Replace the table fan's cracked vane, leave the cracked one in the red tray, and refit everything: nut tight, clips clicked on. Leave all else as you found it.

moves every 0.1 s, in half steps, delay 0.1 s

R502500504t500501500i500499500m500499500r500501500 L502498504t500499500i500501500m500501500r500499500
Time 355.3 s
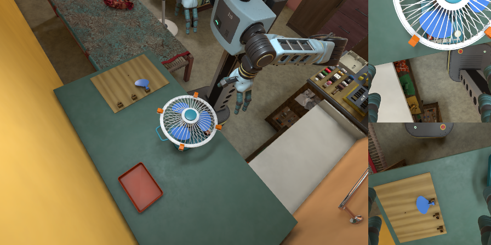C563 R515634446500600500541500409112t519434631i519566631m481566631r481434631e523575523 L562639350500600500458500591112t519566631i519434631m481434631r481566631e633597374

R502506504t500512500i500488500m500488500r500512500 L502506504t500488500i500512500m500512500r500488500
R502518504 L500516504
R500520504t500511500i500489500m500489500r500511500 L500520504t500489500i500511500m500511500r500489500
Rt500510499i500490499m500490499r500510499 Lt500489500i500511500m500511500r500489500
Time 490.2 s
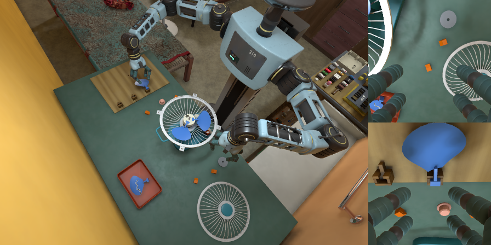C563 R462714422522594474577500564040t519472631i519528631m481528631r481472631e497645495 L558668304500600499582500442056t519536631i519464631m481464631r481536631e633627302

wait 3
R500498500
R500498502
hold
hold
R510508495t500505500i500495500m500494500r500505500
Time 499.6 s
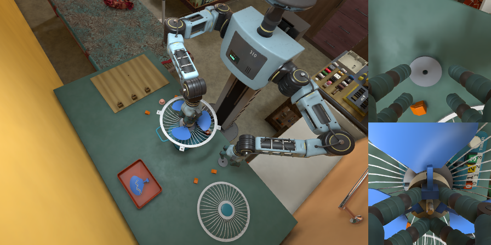C563 R527684346506600496585497553013t519486630i519515631m481506627r481493627e503632423 L584724311500600500582500442039t519528632i519472632m481473631r481528631e655641306

hold
Rr500499500
R500492504i500500499
R500482504t500502502i500496501m500503504r500497504
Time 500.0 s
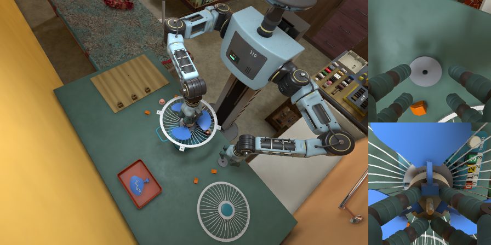C563 R527684346506600496585497553017t519484630i519518631m481509627r481491627e503632422 L584724311500600500582500442039t519528632i519472632m481473631r481528631e655641306

R501474506492500499500t500502501i500497501
R499472508486500498500t500503501i500497501m500501503r500498503
R499480508486500498500t500506500i500495500m500497501r500502501
Ri500494500m500495500r500504500
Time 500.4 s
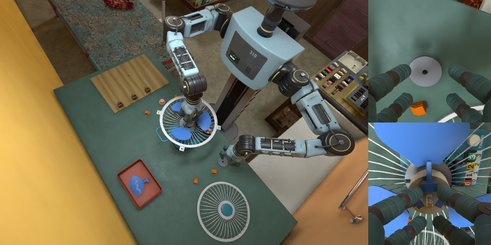C563 R527680346507599492585499553013t519485631i519515631m481511631r481488631e502631425 L584724311500600500582500442039t519528632i519472632m481473631r481528631e655641306

R500496504t500506500m500495500r500505500
Rt500506500i500495500m500495500r500505500
Rt500505500i500494500r500504500
R500500504t500502500i500496500m500499500r500502500
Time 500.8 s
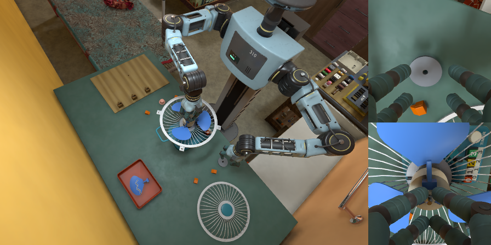C563 R527679346508599488585500553001t519492631i519510631m481507631r481492631e501631426 L584724311500600500582500442039t519528632i519472632m481473631r481528631e655641306

R500506504t500507497i500490496m500489495r500510496
R500512504t500509496i500487494m500486494r500513494
R500516504t500504498i500494497m500493497r500507497
R500518502
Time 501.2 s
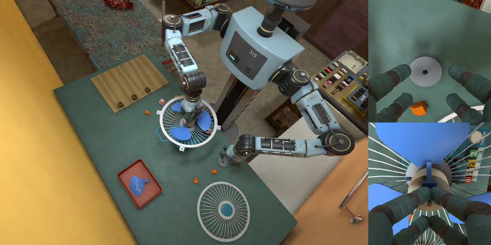C563 R527680347508599488585500553000t519495631i519507631m481505631r481494631e501631426 L584724311500600500582500442039t519528632i519472632m481473631r481528631e655641306

R500518502i500496497r500506497
R500516504m500494497
hold
R500504504i500495498r500505497
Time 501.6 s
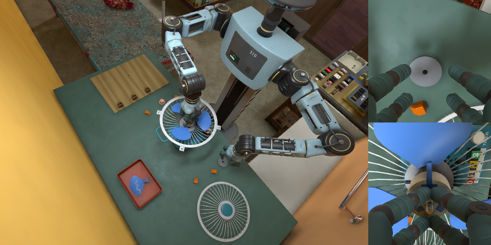C563 R527683346508599489585500553000t519495631i519507631m481506632r481493631e501633426 L584724311500600500582500442039t519528632i519472632m481473631r481528631e655641306

Rt500510495i500483492m500483491r500517491
Rt500518489i500472483m500472481r500528482
Rt500521487i500468478m500467476r500533477
Rt500521487i500468478r500533477
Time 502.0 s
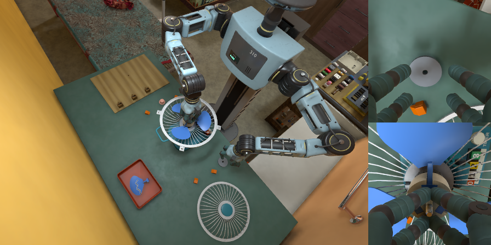C563 R527684347507599489585500553000t519496630i519506630m481505631r481494631e501633426 L584724311500600500582500442039t519528632i519472632m481473631r481528631e655641306

hold
R500492502t500518490i500472483m500472481r500528482 L496504500
R500474504t500516492i500475486m500475484r500525485 L492518499
R492454517500498500500t500513493i500478487m500477486r500522487 L488534497
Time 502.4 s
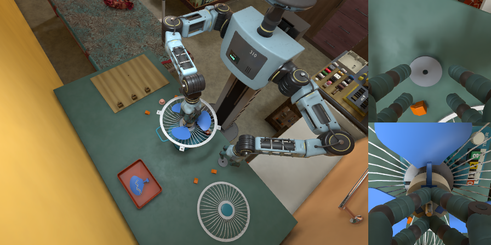C563 R527683347508599489585500553000t519496630i519506630m481504631r481495631e501633426 L584725311500600500582500442039t519528632i519472632m481473631r481528631e655641306

R477438543500492502500t500500497i500492494m500493494r500508494 L485546496
R459442571500486502500t500484501i500511500m500513500r500488500e470474560 L488546497
R442462595502480504500t500478501i500521501m500522500r500479500e463484583 L490540499500500500500
R434484610502478504500i500520502r500480501e462494597 L496532500
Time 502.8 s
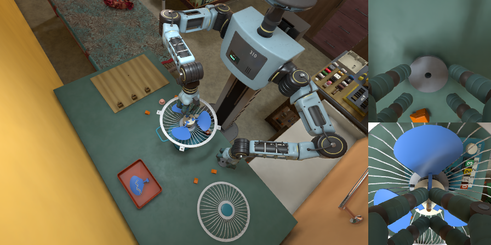C563 R522674354507599489582501558004t519488630i519509629m481509630r481491630e498629432 L582733310500600500582500442039t519528632i519472632m481473631r481528631e650643305

R430496618504476504500m500513501r500487501e466504608 L498528502
R429498620504476504500t500497500e474506610 L500522502t500494499i500506499m500505500r500495500
R429500620505476506500m500502500e482508611
R428504618505474506500e490510612 Lt500497499
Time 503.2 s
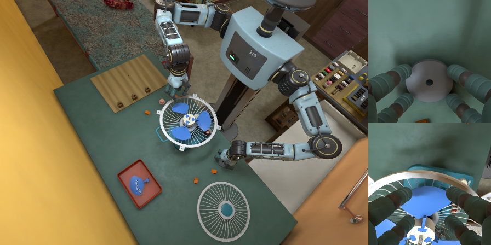C563 R509673374506599491573502569036t519474631i519526631m481525631r481474631e491629451 L581738310500600500582500442035t519526631i519474631m481474631r481526631e647645304

R430516616505472506500e498514609 Li500503500m500502500r500499500
R436538610506472503500 Lt500494499i500509498m500508498r500493498
R444568595507470505500
R457596571507470505500 Lm500509498r500492498
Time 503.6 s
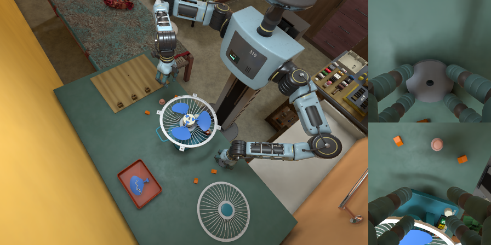C563 R497677393504600493560503580036t519474631i519526631m481526631r481474631e490631470 L581738310500600500582500442031t519524631i519476631m481476631r481523630e647645304

R475616545505470506500 Lt500494499i500508498m500508498r500492499
R486628524504472504500 Lt500494498i500510497m500509498r500491498
R495632511504474504500e502542498 Lt500493498i500511497m500510497r500490497
R499632506504476504500e500540486 Lt500492498i500512497m500511497r500488497
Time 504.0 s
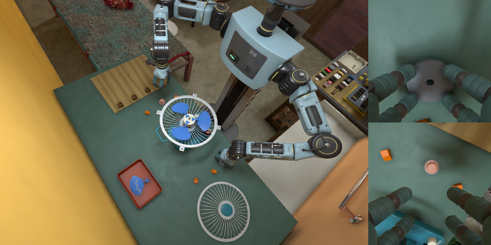C563 R492697401503600497545501589036t519474631i519526631m481526631r481474631e491639479 L581737310500600500582500442028t519522631i519478630m481479630r481522630e647645304

R500630504502478504500e500538484 Lt499491497i500514496m500513496r500487496
R500616504502480504500 Lt499490497i500515495m500514495r500486495
R500592504500484504500
R502560502500488504500
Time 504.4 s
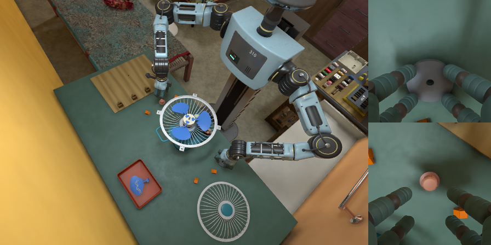C563 R491719402501600500532500595036t519474631i519526631m481526631r481474631e491646477 L581737310500600500582500442028t519522630i519478631m481479630r481522630e647645304

R502530502
R502510500
hold
L502500500
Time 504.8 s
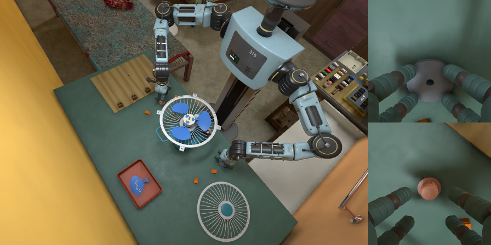C563 R491725402500600500529500596036t519474631i519526631m481526631r481474631e492648475 L581737310500600500582500442028t519522630i519478631m481479630r481522630e647645304

L502494500
L502488500
L502480502
L502476502
L502472504
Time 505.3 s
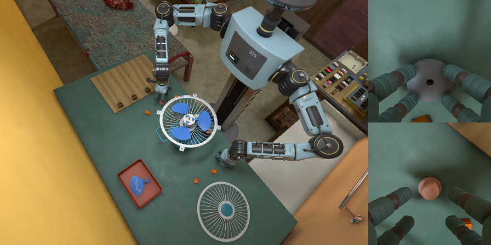C563 R491725402500600500529500596036t519474631i519526631m481526631r481474631e492649475 L581735310500600500582500442028t519522630i519478631m481479630r481522630e648645304

L502476502
L500484502
hold
hold
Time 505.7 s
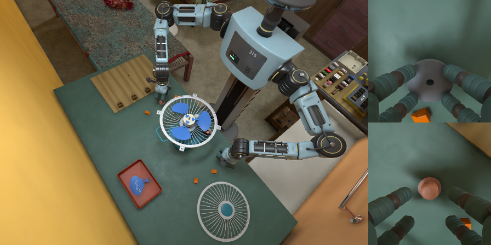C563 R491725402500600500529500596036t519474631i519526631m481526631r481474631e492648476 L581732310500600500582500442028t519522630i519478631m481479630r481522630e650643305

hold
hold
hold
R502500500
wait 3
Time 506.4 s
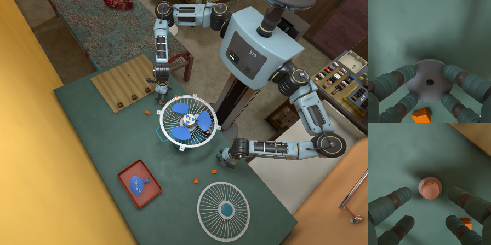C563 R491725401500600500529500596036t519474631i519526631m481526631r481474631e492649475 L581732310500600500582500442028t519522630i519478631m481479630r481522630e650643305

L500480502
L500456502
L500422502
L500398502
L498378502
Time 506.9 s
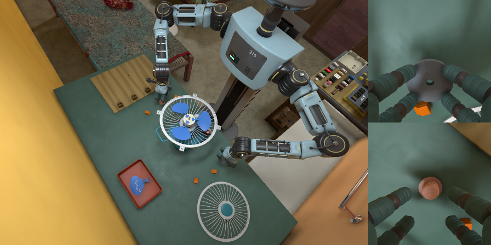C563 R491725401500600500529500596036t519474631i519526631m481526631r481474631e492649475 L581725310500600500582500442028t519522630i519478631m481479630r481522630e652642305

L496368502
L496364504
L496362504
L489364509
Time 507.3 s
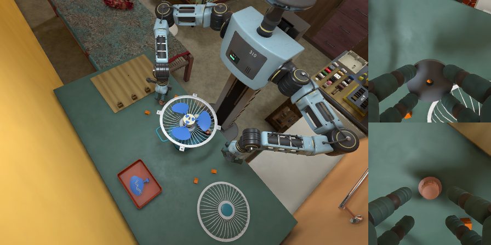C563 R491725402500600500529500596036t519474631i519526631m481526631r481474631e492649475 L580703310500600500582500442028t519522630i519478631m481479630r481522630e656638307

L476370517e467470490
L449386532e436462481
L425408546e405464476
L402440559e381466479
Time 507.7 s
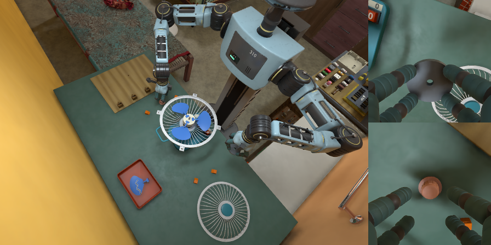C563 R492725401500600500529500596036t519474631i519526631m481526631r481474631e492649475 L576680312500600500582500442028t519522630i519478631m481479630r481522630e652633305

L389466567502500500500e372474486
L383486569e365474499
L383494571
L383498571
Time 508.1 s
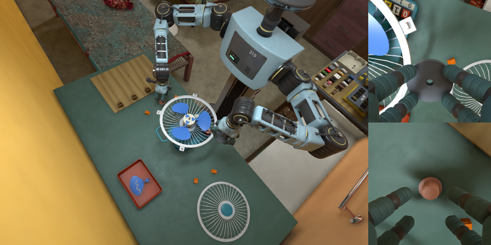C563 R491725401500600500529500596036t519474631i519526631m481526631r481474631e492649475 L558673322501600500582499442028t519522630i519478631m481479630r481522630e630627302

L383500571
L387500569
L393500566
L413500554
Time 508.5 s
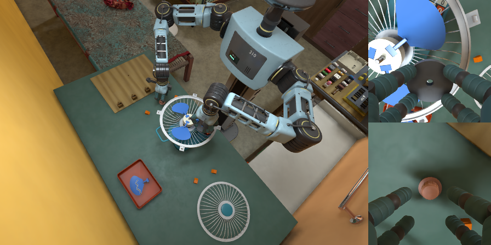C563 R491725402500600500529500596036t519474631i519526631m481526631r481474631e492649475 L537672334501600500582499442028t519522630i519478631m481479630r481522630e607625307

L436500539
L464500522
Le483492512
hold
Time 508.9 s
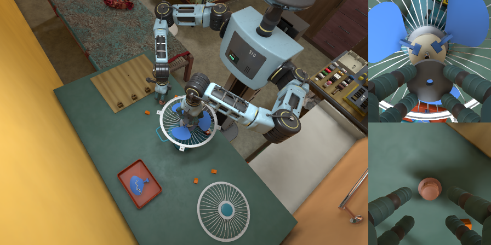C563 R491725402500600500529500596036t519474631i519526631m481526631r481474631e492649475 L523672342501600500582499442028t519522630i519478631m481479630r481522630e594625313

hold
hold
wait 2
L504500500
L504500498
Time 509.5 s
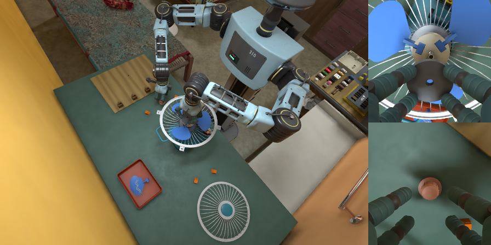C563 R491725402500600500529500596036t519474631i519526631m481526631r481474631e492649475 L523672342500600500582500442028t519522630i519478631m481479630r481522630e594624313

hold
hold
hold
L511506509
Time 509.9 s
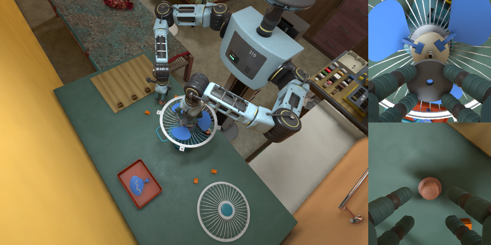C563 R491725402500600500529500596036t519474631i519526631m481526631r481474631e492649475 L523673341500600500582500442028t519522630i519478631m481479630r481522630e594624313

L518512518
L523518526
L521518526
L516518518
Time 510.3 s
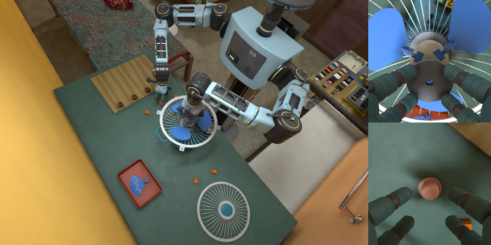C563 R491725402500600500529500596036t519474631i519526631m481526631r481474631e492649475 L525675344500600500582500442028t519522630i519478631m481479630r481522630e595625312

L509516509
L504516504
L504514502
hold
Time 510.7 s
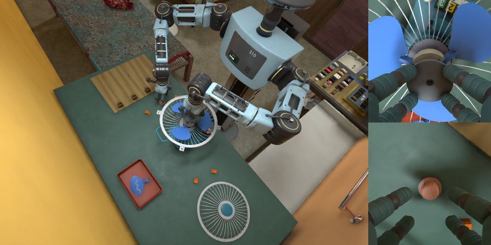C563 R491725402500600500529500596036t519474631i519526631m481526631r481474631e492649475 L527678346500600500582500442028t519522630i519478631m481479630r481522630e595626312

L502504500
L502500500
hold
hold
L502506500
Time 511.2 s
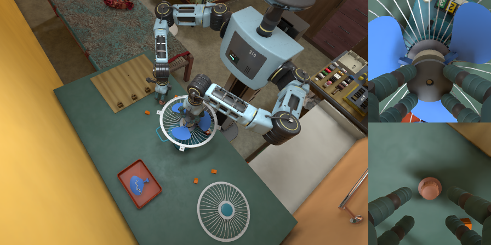C563 R491725402500600500529500596036t519474631i519526631m481526631r481474631e492649475 L527679346500600500582500442028t519522630i519478631m481479630r481522630e595627312

L502514500
L504520502
L504520502
hold
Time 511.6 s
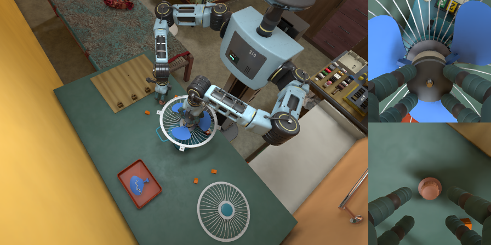C563 R491725402500600500529500596036t519474631i519526631m481526631r481474631e492649475 L527681346500600500582500442028t519522630i519478631m481479630r481522630e595628312

hold
Lt500492498i500513496m500512497r500488497
Lt500493498i500510497m500509497r500491497
hold
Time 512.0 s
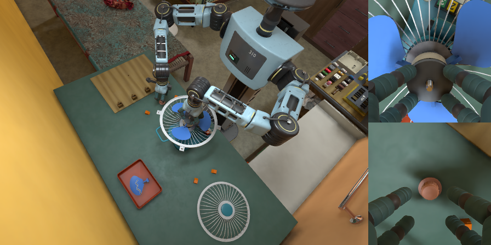C563 R491725402500600500529500596036t519474631i519526631m481526631r481474631e492649475 L527683346500600500582500442028t519522630i519478631m481479630r481521630e595628312

hold
R510512499 Lt499495499i500509498m500508498r500492498
R518526496 Lt499499500i500504499m500503499r500497499
R524540495 Lt499503500i500497500m500497500r500503500
R526546495 L502500500t500505501i500495501m500494501r500506501
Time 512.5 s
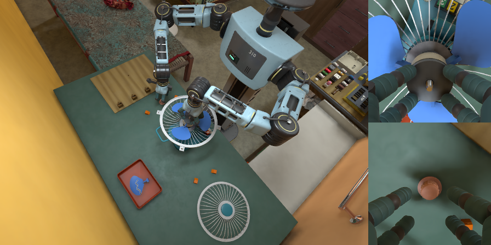C563 R493727401500600500529500596036t519474631i519526631m481526631r481474631e492649475 L527683346500600500582500442028t519522630i519478631m481479630r481521630e595628312

R520542496 Lt500506501i500494501m500493501r500507501
R512536499 Lm500495501r500504501
R506528499 Lt500501500i500498500m500498500
R504524502500500500500t500505500i500494500m500495500r500505500 L502496502
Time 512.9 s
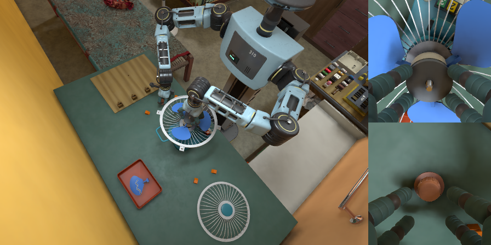C563 R496735401500600500529500596036t519474631i519526631m481526631r481474631e492653472 L527683346500600500582500442038t519527631i519473631m481473631r481527631e595628312

R502516500 L502486502
Rt500505500m500495500r500505500 L504472500
Rt500505500i500494500m500495500r500505500 L505460493500502500500
Rt500505500i500499500m500495500r500505500 L512456483500504500500
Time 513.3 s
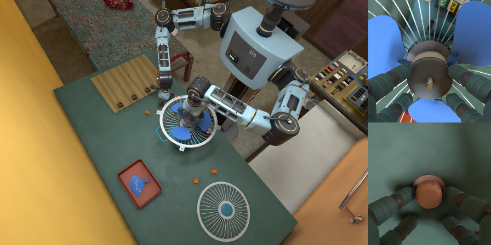C563 R496738401500600500529500596027t519478631i519522631m481522631r481478631e492654472 L527681346500600500582500442038t519527631i519473631m481473631r481527631e595628312

Rt500505500m500495500r500505500 L525464453500514500500
Rt500506500m500495500r500505500 L542478421500522500500e555494472
Rt500506500m500495500r500505500 L555490395500528500500e578502463
Rt500507499m500495500r500505500 L562496383500532500500e585508465
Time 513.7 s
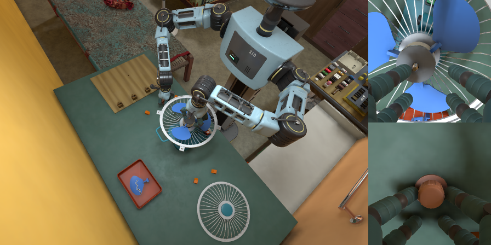C563 R496738401500600500529500596025t519482632i519523632m481517631r481484631e492654472 L530675339500600500577500436038t519527631i519473631m481473631r481527631e600626309

Rt500507499m500495500r500505500 L565498380500534498500e583510471
Rt500502499i500497499m500495500r500505500 L563498380500534498500e580510477
Ri500497499m500495500r500505500 L563500380498534498500e575508484
Ri500497499m500495500r500505500 L561502379498534500500
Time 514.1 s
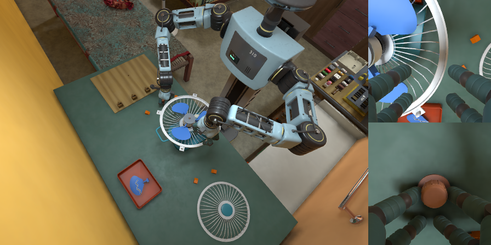C563 R496738400500600500529500596023t519486632i519525632m481511631r481489631e492654472 L541674318500600501563501422038t519527631i519473631m481473631r481527631e616627304

Ri500498499m500495500r500505500 L563510380498534500500
R502500502t500506498i500490498m500493497r500508497 L561520381498534500500
Rt500519491i500470488m500476485r500525484 L560536385498536498500
Rt500529483i500456474m500463469r500538468 L558550389498536498500
